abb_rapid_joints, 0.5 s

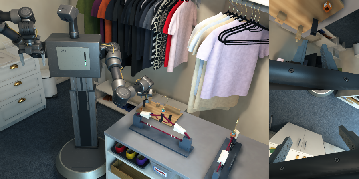R joints 142 33 -89 129 -82 52 -169, 336 -191 520, 0 0 -100, 0 100 0, 110. L joints 66 6 108 133 64 -5 -50, 67 510 131, -61 6 -79, -10 -99 0, 32. Torso joints 820. Base. Camera 1628 329 1111, -86 6 -51, 4 100 4
T_ROB_R: MoveAbsJ [141.8,32.5,-88.6,129.1,-82.5,52.1,-169.0], vmax, fine, tool0;
T_ROB_R: g_MoveTo 110.0;
T_ROB_L: MoveAbsJ [66.0,5.9,107.7,132.6,64.2,-5.0,-50.2], vmax, fine, tool0;
T_ROB_L: g_MoveTo 31.7;
Set_torso [820.2];
Set_base [0.0,0.0,0.0];

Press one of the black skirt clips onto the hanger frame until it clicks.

T_ROB_R: MoveAbsJ [142.7,32.2,-88.8,127.8,-83.4,53.0,-170.6], vmax, fine, tool0;
T_ROB_L: MoveAbsJ [67.0,6.2,106.8,133.6,64.3,-4.3,-51.8], vmax, fine, tool0;
Set_torso [802.3];
Set_base [0.2,0.0,0.0];
